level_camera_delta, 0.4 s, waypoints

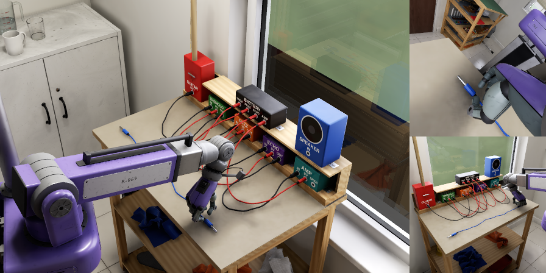R -2 1198 1151, 6 100 1, -64 5 -76, 7, tips 17 29 104, 18 66 105, 6 36 87, -8 31 78, -18 33 71. Base. Camera 2053, 0 61 80, 100 0 0

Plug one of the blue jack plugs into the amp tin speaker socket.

R503520497500500500499t499500500i500499499m500500499r500500499l500500501 B500500500
